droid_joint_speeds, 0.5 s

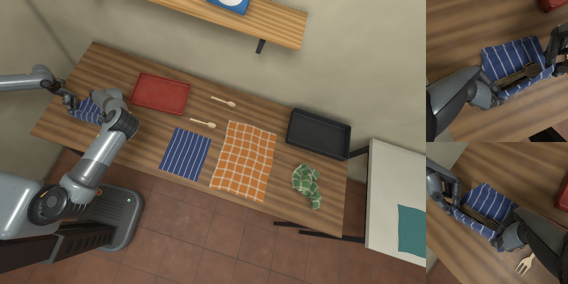R joints 96 38 -114 88 137 -39 43, 506 5 53, -70 37 -61, 70 21 -68, 0, tips 16 39 124, 24 51 125, 6 49 125, -14 43 56. L joints 69 60 -84 94 107 -66 52, 505 158 49, -74 -32 -60, -64 3 77, 0, tips 17 -38 124, 24 -50 125, 6 -48 125, -14 -43 57. Torso joints 708. Base. Camera 139 -585 1146, 35 -2 -94, 24 -96 11

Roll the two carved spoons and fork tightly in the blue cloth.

[-0.04, -0.05, 0.03, -0.13, 0.00, -0.09, 0.01, 1.00, 0.000, 0.000, 0.000, 0.000, 0.000, 0.000, 0.000, 0.000, 0.000, 0.000, 0.000, 0.000, -0.01, -0.05, 0.01, -0.08, 0.01, -0.01, -0.04, 1.00, 0.000, 0.000, 0.000, 0.000, 0.000, 0.000, 0.000, 0.000, 0.000, 0.000, 0.000, 0.000, 0.000, 0.000, 0.000, 0.000]
